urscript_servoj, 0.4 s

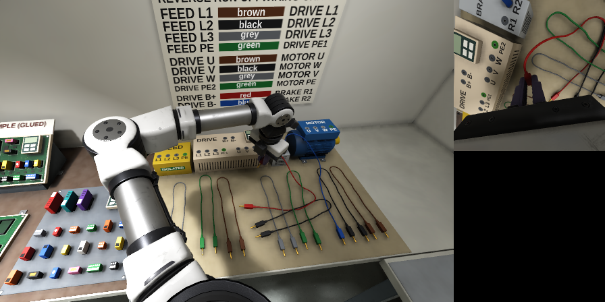R joints -34 100 90 111 92 84 155, 712 -177 118, 19 -2 -98, -78 -60 -14, 11. Torso joints 663. Base. Head -6 43. Camera 252 -8 607, 72 -7 -69, -10 -100 0
servoj([-0.5933, 1.7394, 1.5639, 1.9418, 1.5982, 1.4586, 2.7039])
rq_move(229)
set_torso([0.663])
set_base([0.000, 0.000, 0.0000])
set_head([-0.0988, 0.7586])

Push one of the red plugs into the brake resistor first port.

servoj([-0.6425, 1.7004, 1.5287, 1.9972, 1.7841, 1.2890, 2.5291])
rq_move(255)
